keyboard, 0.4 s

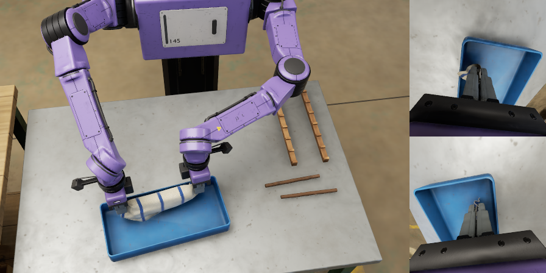R -223 1143 516, 3 99 -10, -28 10 96, 6. L -10 1142 579, 3 99 -10, 27 -10 -96, 7. Base. Camera 1209, 1 84 55, 100 -1 0

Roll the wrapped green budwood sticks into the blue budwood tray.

R> d4 f32 s12 x4 L> d4 f32 s12 k1 x1
